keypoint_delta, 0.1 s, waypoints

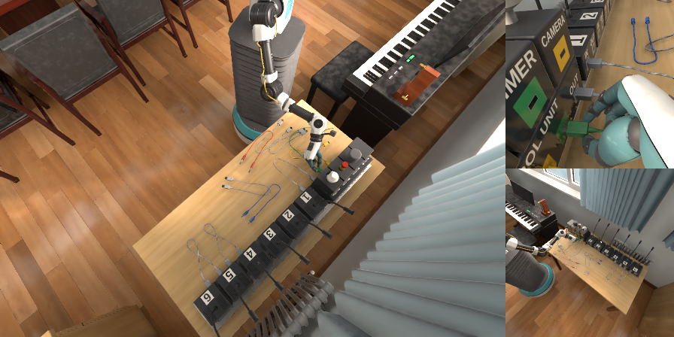R 331 1149 430, 44 72 -54, -77 0 -63, 4, tips 7 37 122, 17 66 126, 7 45 63, -10 43 56, -22 42 51. Base. Camera 1199, 0 94 35, 100 0 0

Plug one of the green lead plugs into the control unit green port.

R499500501497500497504500503t500503499i500498500m500500500r500500500l500500500 B500501500
